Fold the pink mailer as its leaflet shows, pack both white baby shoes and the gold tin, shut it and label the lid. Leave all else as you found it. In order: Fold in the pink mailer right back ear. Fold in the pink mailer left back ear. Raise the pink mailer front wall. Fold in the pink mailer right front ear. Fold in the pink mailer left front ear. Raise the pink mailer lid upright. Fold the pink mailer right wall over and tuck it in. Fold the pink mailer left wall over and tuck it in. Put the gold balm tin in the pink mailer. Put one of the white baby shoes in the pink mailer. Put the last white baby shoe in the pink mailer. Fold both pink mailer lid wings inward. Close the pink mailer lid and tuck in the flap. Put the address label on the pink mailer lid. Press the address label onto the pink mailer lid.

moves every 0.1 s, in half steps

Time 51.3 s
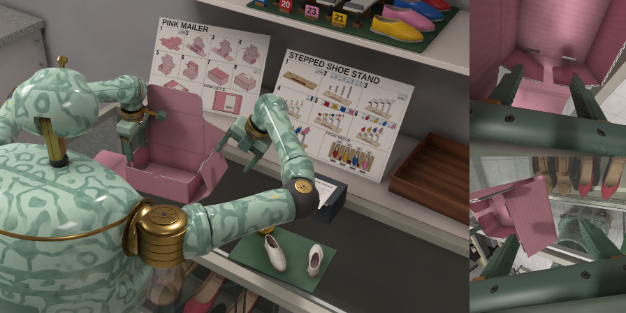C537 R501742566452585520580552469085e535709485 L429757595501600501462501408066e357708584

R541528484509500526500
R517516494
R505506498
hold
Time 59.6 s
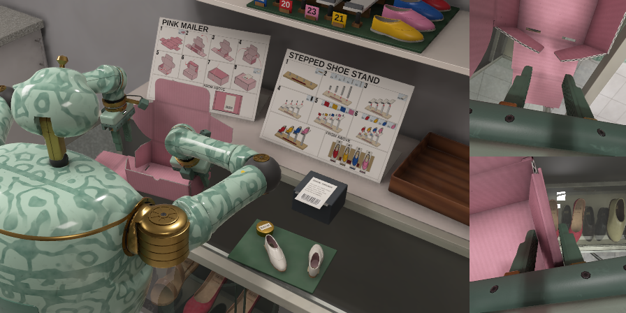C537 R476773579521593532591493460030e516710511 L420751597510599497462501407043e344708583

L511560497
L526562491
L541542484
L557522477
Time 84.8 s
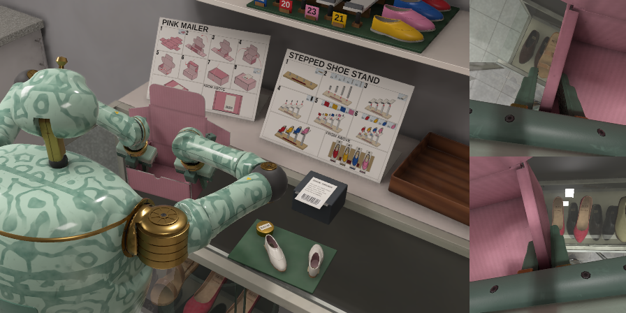C537 R477774578513593534593501462009e519713508 L430774597497592540593517468028e365694583

hold
hold
L500526504507494504491
hold
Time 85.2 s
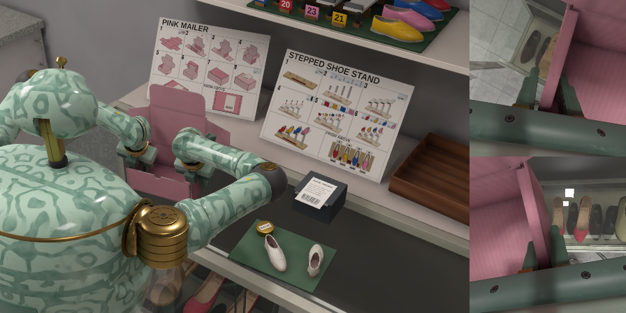C537 R477774578513593534593501462009e520713508 L430774597496592540593517469025e366694582

hold
hold
hold
R500506500501500498519 L497524505506498501508
L502520505503500495500
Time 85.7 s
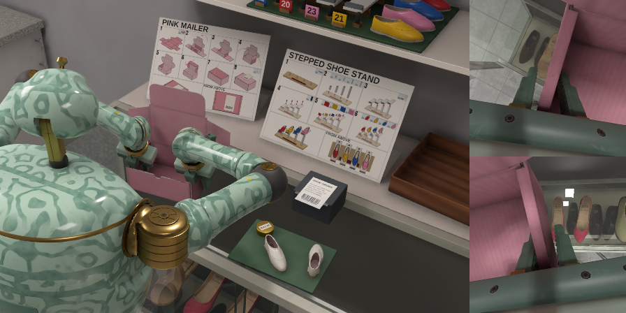C537 R477774578513593534593501462028e519713508 L430774597498592540594516469030e366694582

R501498503 L509502500500504488500
R500490504 L514486499498508483500
L512484500501506487500
R500494500
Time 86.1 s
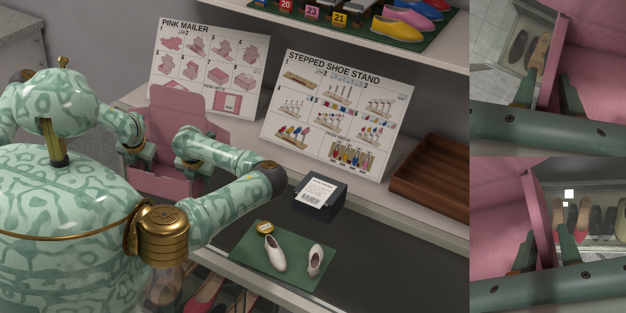C537 R477773579514593535593500462028e520712508 L432772597508592538593507465030e361695583

R501498498500498500500
hold
hold
R498500499
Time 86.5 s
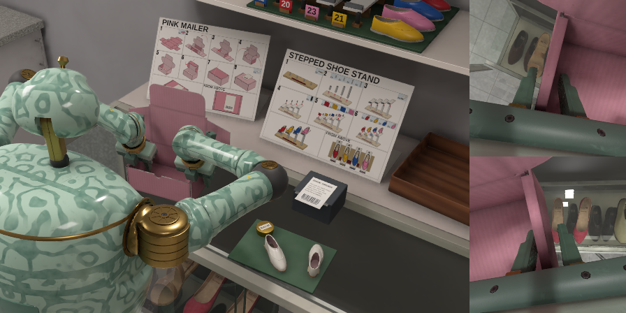C537 R477772579513593535593500463028e520712508 L433772597508592538593507465030e361694583

hold
R498476492500500500506 L498474492497500498506
R492434482499500502500e510450494 L491426479494502494500
R488402473496500503512 L477394476490504494510
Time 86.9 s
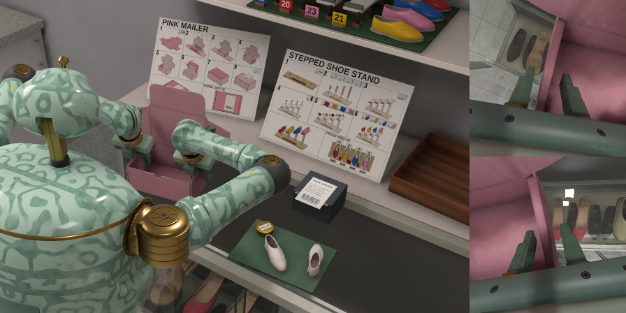C537 R476764576513593534593501463040e521708507 L431762594511593536593503464040e358690583

R488390468495500502500 L460388482483504497500
R506414457492500502511 L435414502476502502500
R539452435488500505500 L408444529467500509500
R565482417483500506511 L408470538468500512500
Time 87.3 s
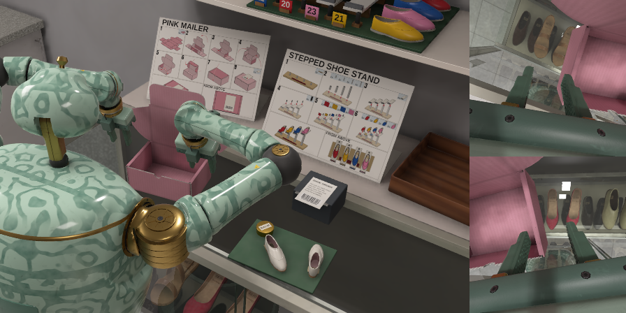C537 R481749565510595528593501463062e525696501 L416746596508598518593499462040e342682580

R573490411483502506500 L430482530475500511500
R574488409483500506511 L458490518486500508500
R575488407480500507500 L480496507
R575488407480500507511
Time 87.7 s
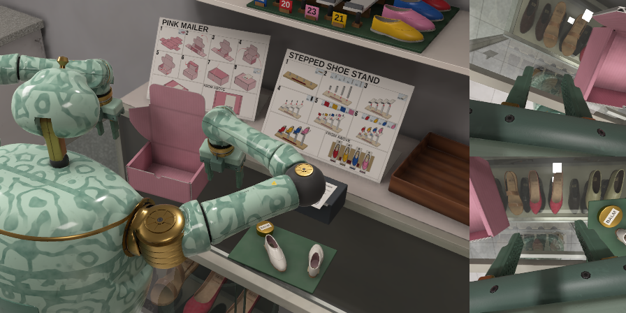C537 R494747549506598518593501463073e536694482 L409744599504599509592499462040e336682578

R574490406483500506500
R572490410483500506511
R573490411481500505500
R565490422484500505505
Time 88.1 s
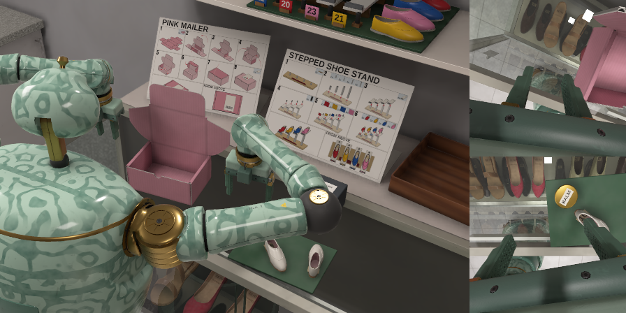C537 R512744528501600505593501463100e541695462 L409744600504599509593500462040e336682578

R548492440488500505500
R527496465492500502500
R511498485
R502500497
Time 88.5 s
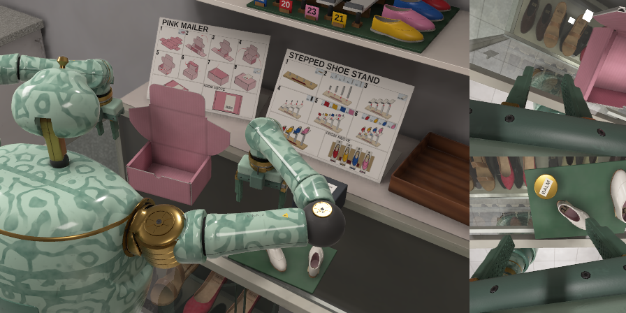C537 R516743522500600501593501463100e542695454 L409744600504599509593500462040e336682578

hold
hold
R510534515512502495486
R518568533524502490473 L498500499498500499500
R524584539530500487500
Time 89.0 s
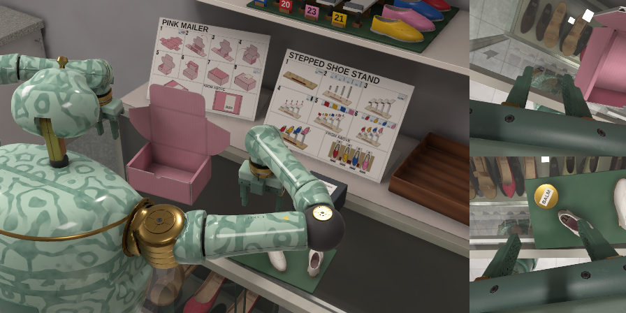C537 R518748524502600506593500462080e542699453 L408744600504599509593500462040e336682578

R522584538530500487496
R515586527521500491500 L500498500
R508586514512500495500
R504568505
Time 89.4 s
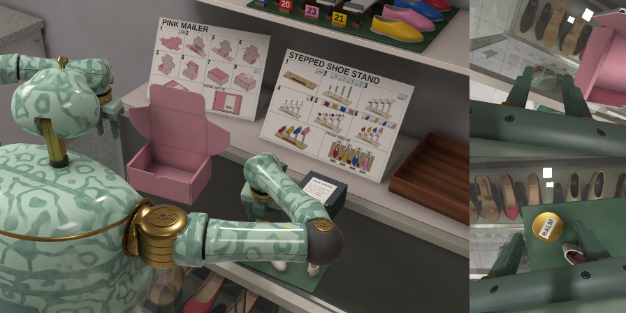C537 R522766531509597522593500462069e542707452 L408744600504600509593499462040e336683578

R500548500
R498522499503500499500
R498508499503498499470
hold
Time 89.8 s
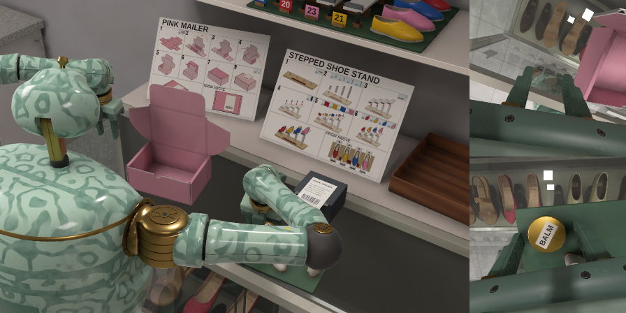C537 R522775532510597524593500463058e542709451 L409744600504600509593499462040e336683578

R498500499500500500500
hold
hold
hold
R500444500
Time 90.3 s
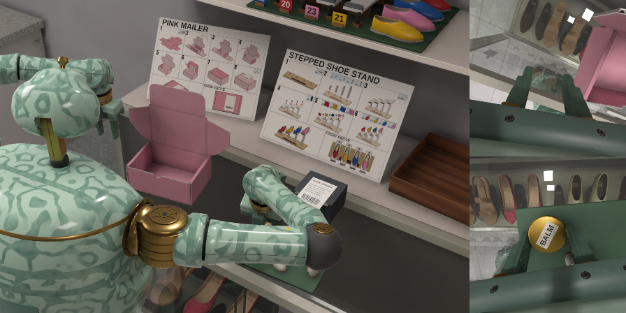C537 R522775532510597524593500463048e542709451 L409744600504600509593499462040e336683578

R494392506
R471380532
R443406560
R424438586e488460615
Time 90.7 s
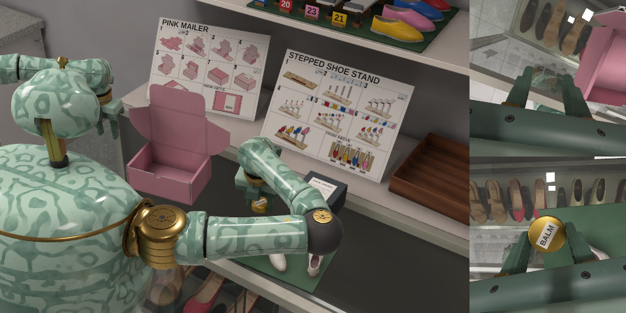C537 R516754537509597524593500463048e542702459 L409744599504600509593499462040e336683578

R414466596
R406480598
R400486595
R399492590
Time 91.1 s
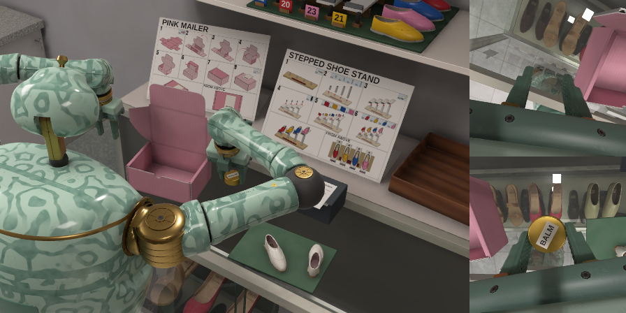C537 R497749558510597523593500463048e534696486 L409744600504600508593499462040e336682578

R393496584
R387502579
R383504574
R385506570
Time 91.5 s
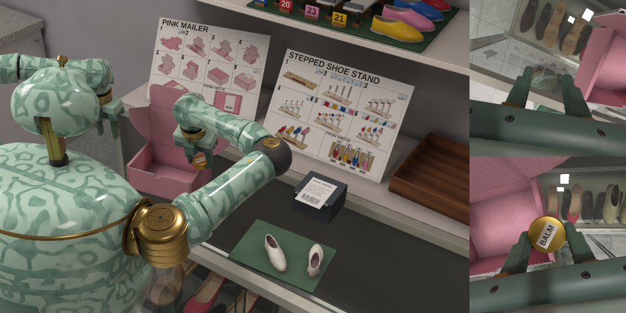C537 R474749574510597523593500462048e518694509 L409744600504600509593499462040e336682578

R388506565
R409506552
R439504535
R472502517
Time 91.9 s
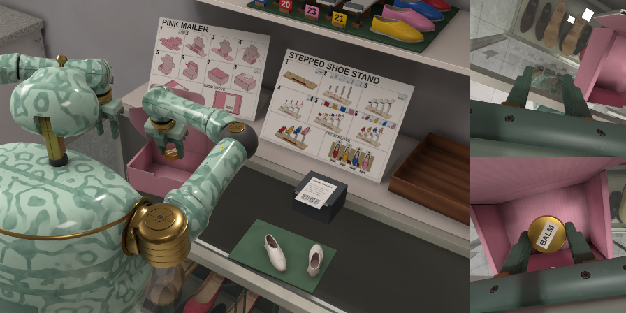C537 R456751585510597523593500463048e501694521 L408744600504600509593499462040e336682578

R491500504
hold
hold
R500498500
hold
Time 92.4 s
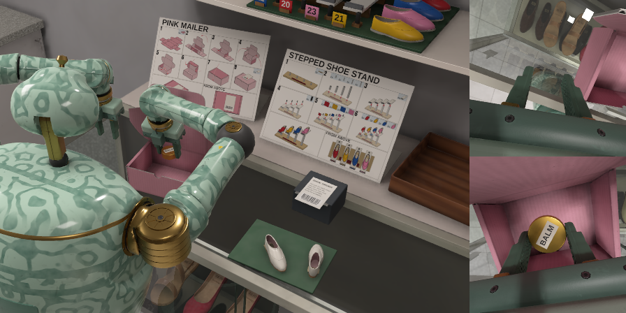C537 R453751586509597524593500463048e500695522 L408744600504600508593499462040e336682578

R503512506
R509536521
R513556530
R513564530
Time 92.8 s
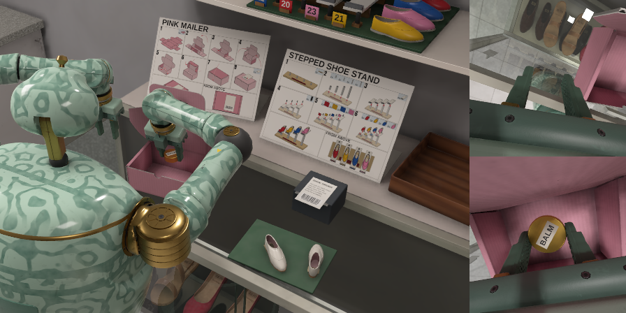C537 R455758590509597523593500463048e498700523 L408744600504600509593499462040e336682578

R512566520
R508570511
R503562504
R500546500
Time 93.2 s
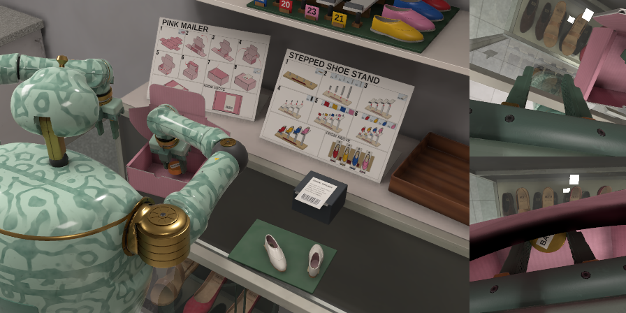C537 R457772593509597524593500463048e496709524 L409744600504600509593499462040e336682578

R500524500
hold
R501500498500500500511
hold
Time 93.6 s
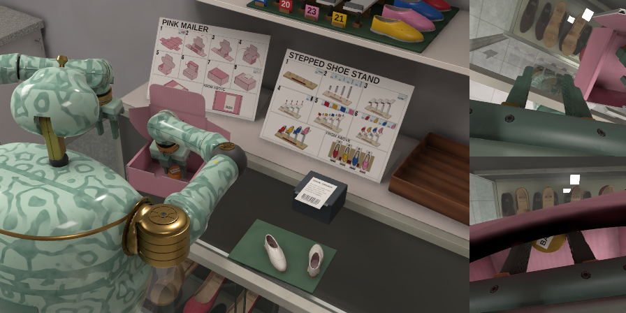C537 R457775593509597524593500463048e496711524 L409744600504600509593499462040e336682578

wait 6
R500498500
hold
hold
R497440494
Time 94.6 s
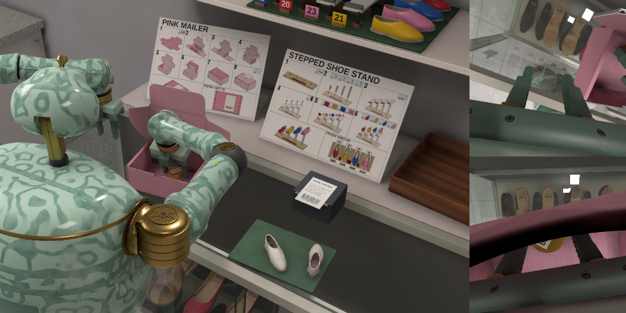C537 R457775593509597524593500463059e496711524 L409744600504600509593499462040e336682578

R496384482500500500503
R506366457497500501500
R524392433492500502503
R563428421485500506500
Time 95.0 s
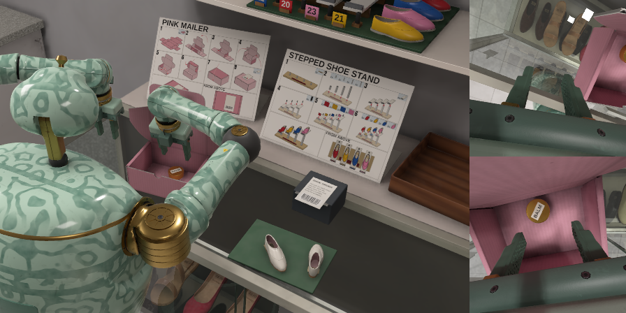C537 R460750583508597521593501463065e503696520 L408744600504600508593499462040e336682578

R598466415479500509503
R618484413476500510500
R620488414474498509503
R614494404478492506500
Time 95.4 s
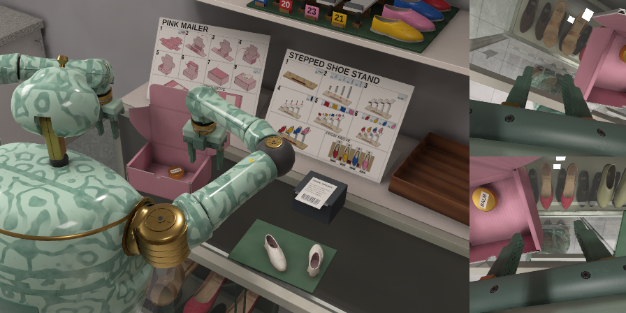C537 R484746566502600506593501464071e521693505 L409744600504600508593499462040e336682578

R605500396484484505500
R594506386489474503500e569522390
R585510378495466502500
R580514375497460501500
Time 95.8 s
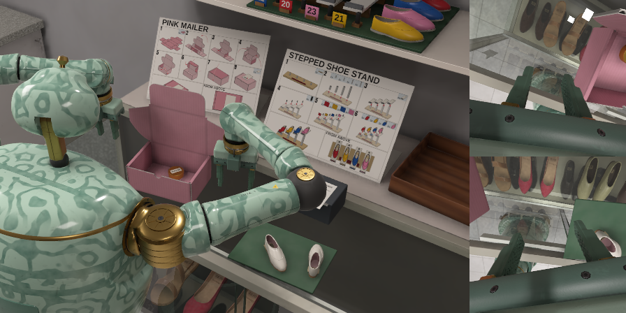C537 R503748543499600501599501484071e536696482 L409744600504600508593499462040e336682578

R577512376498460499504
R576514373497460498500
R575514375497460498500
R577514376497460501500
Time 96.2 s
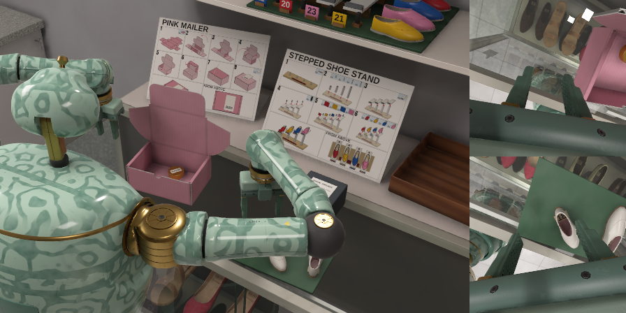C537 R519751517500600501599500513075e542701452 L409744600504600508593499462040e336682578

R575512379497462501500
R558510402498470499500
R538508432498478499500
R519504467
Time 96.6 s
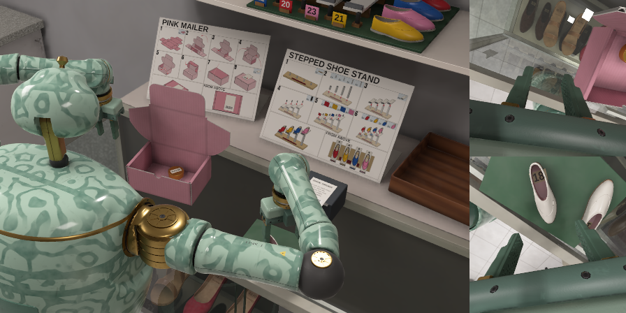C537 R530753499500600501595500532075e538703428 L409744600504600509593499462040e336682578

hold
hold
hold
R493528521500498500493
R485560540500498500491
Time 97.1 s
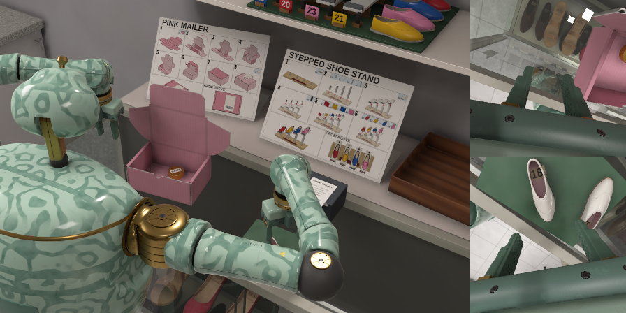C537 R530755500500600500595500533075e538703429 L409744599504600509593499462040e336682578

R486582538
R490584522
R496566507
R497546501
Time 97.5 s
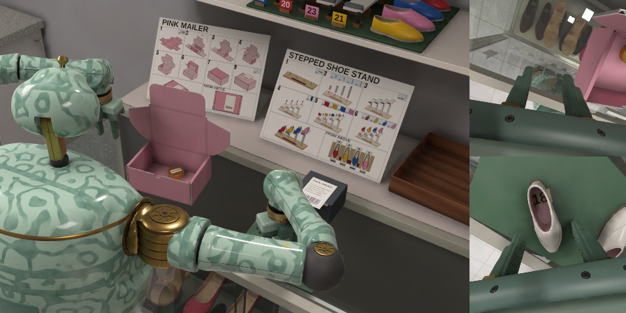C537 R528771506500600500594500533066e540707435 L409744600504600509593499462040e336682578

R498522499
R500508500500500500460
R500500500
hold
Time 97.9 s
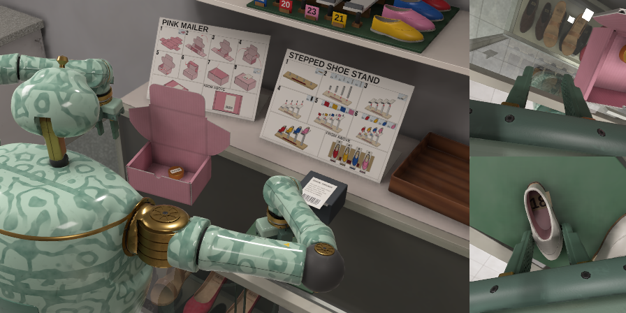C537 R528774506500600500594500533036e540707436 L409744600504600509593499462040e336682578

hold
hold
hold
R497442501
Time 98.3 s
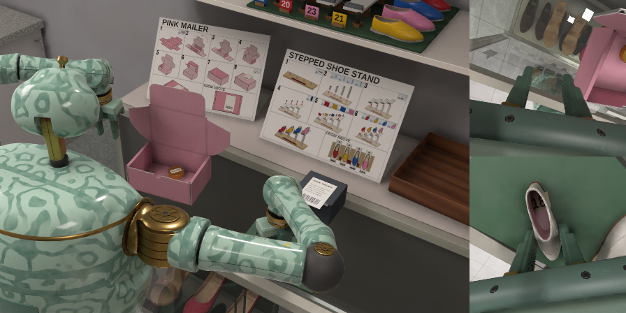C537 R528774506500600500594500533031e540707436 L409744600504600509593499462040e336682578

R493388508500504500493
R474384538501514498500
R450410573500526500500e515476587
R433444602500536500500e513472624
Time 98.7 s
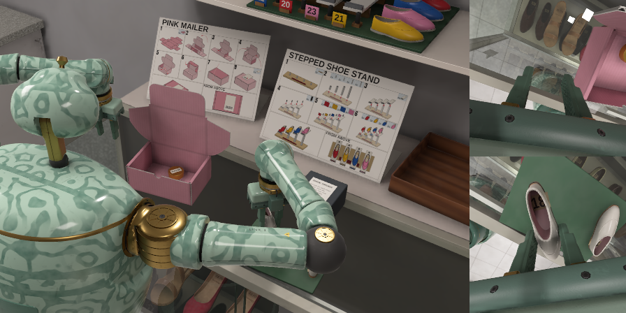C537 R523753514500600500597500523031e541703444 L408744599504600509593499462040e336682578

R426472612500542500500
R421486616500544500500
R421488616502544501500
R419490615502542501500
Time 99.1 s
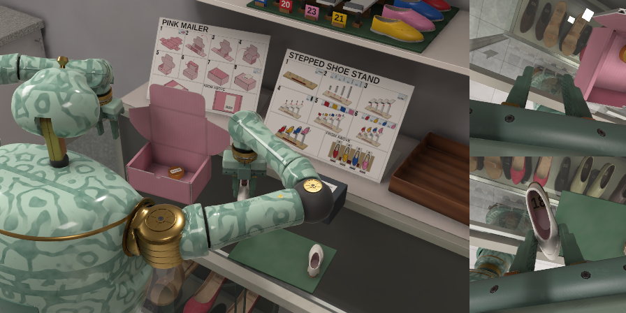C537 R504749541500600499599500488031e539698473 L409744600504600509593499462040e336682578

R415490615503540499500
R410492607503534499500 L498500499
R400496600503528499500
R393500589503518502500
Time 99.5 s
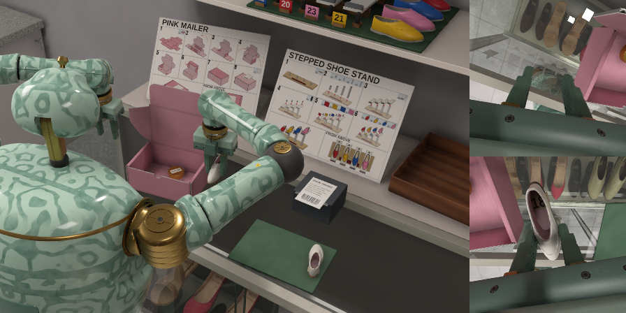C537 R485748562500600499594499466031e526692499 L408744600504600509593499462040e336682578

R383504581503512502500
R381506573
R376506570
R375508567
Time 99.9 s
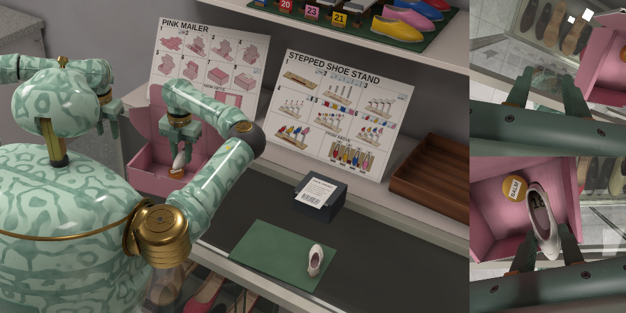C537 R460749578500600499593500462031e506692518 L408744600504600509593499462040e336682578

R379508565
R405506550
R436502533
R468502516
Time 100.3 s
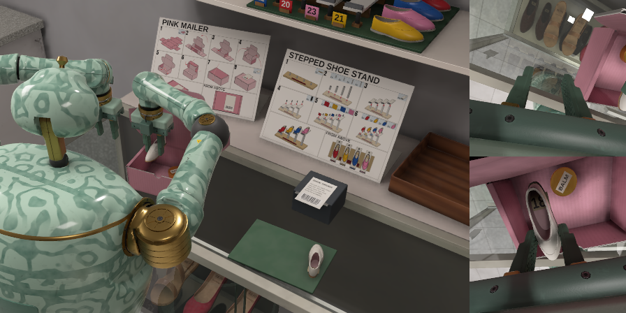C537 R442750587500600499593500463031e485693528 L408744600504600509593499462040e336682578

hold
hold
hold
R499538502
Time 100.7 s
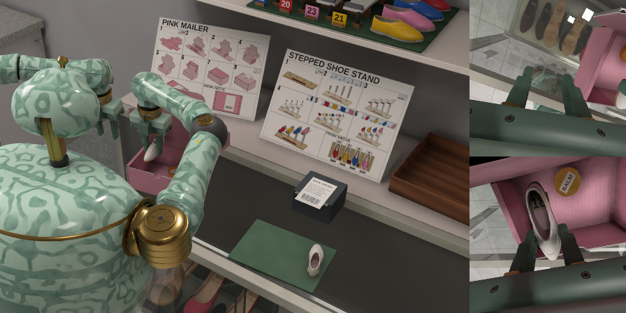C537 R441750587499600500593501463031e484694528 L408744600504600509593499462040e336682578

R501578503
R501596503
R502592501
R501572498
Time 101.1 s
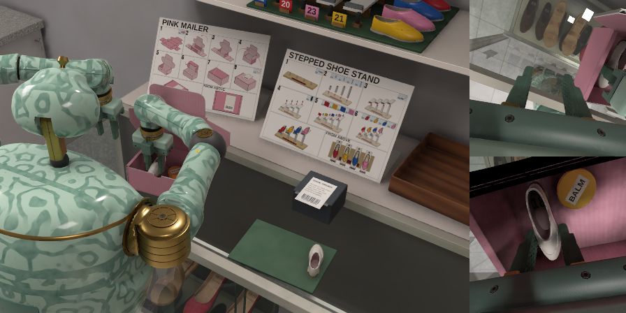C537 R442770588499600499593500463031e483705529 L408744600504600509593499462040e335683578

R499548497
R500520500
R500506500500500500514
hold
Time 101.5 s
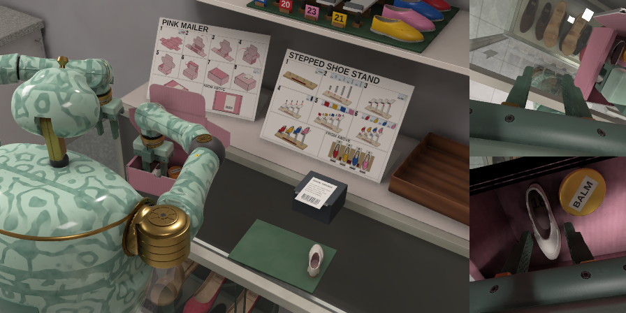C537 R442775588499600500593501463045e483709529 L408744600504600509593499462040e335682578

hold
hold
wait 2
R499442497
R503388495500500500503
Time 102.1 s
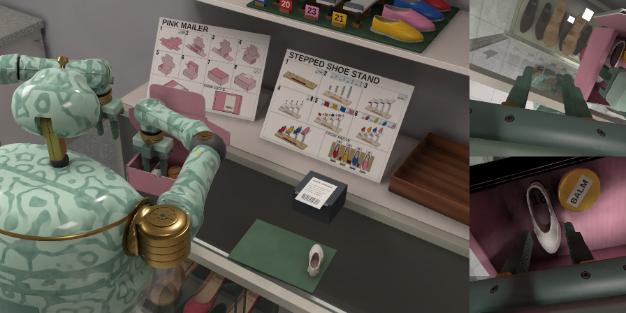C537 R442767588499600500593501463045e483707529 L408744600504600508593499462040e335683578

R519368483
R541388468500500500506
R578428452
R607466441498500499507
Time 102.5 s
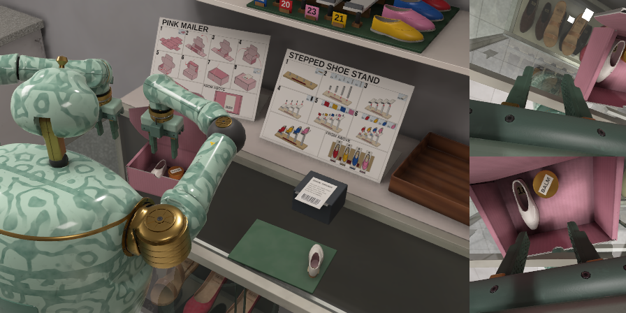C537 R450749582500600501593501463054e495693524 L408744600505600508593499462040e335683578

R624486435
R624490435497500501506
R622494431
R621496428497500501504
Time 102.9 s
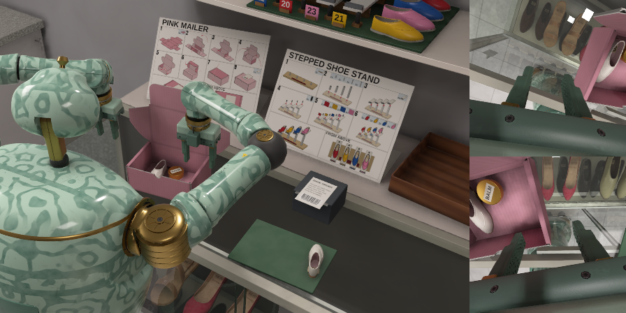C537 R479746567499600501593501463071e517691509 L408744600504600508593499462040e335683578

R619498423498498499500
R613502414498496499500
R606506406498494499500e567522389
R600508400498494499500
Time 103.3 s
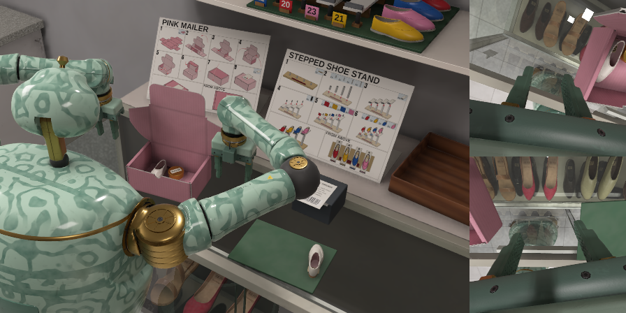C537 R502747550500600501594501466071e533694487 L408744600504600508593499462040e335682578

R597510396498494499500
R595510397498492499503
R595510397498492499500
R597512396497492501500
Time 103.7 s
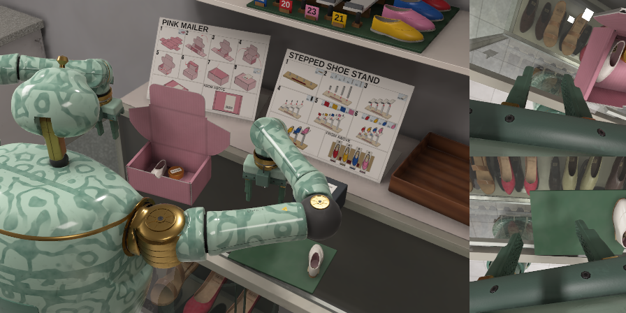C537 R523749529500600501596500471074e541698462 L408744600504600508593499462040e335682578

R597512396497494501500
R597510396498494499500
R596510395498492499500
R593510401498492499500
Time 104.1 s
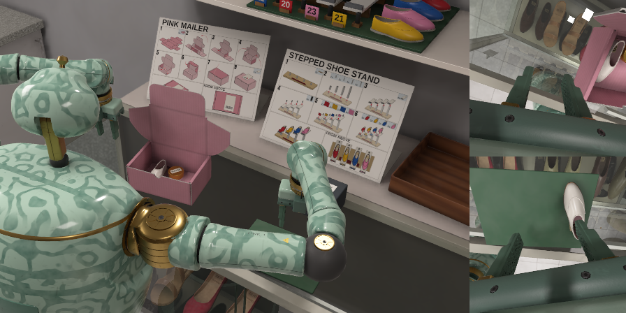C537 R543752508499600500597501476074e540702438 L408744600504600508593499462040e335682578

R572508421
R548504447500498500500
R525502473
hold
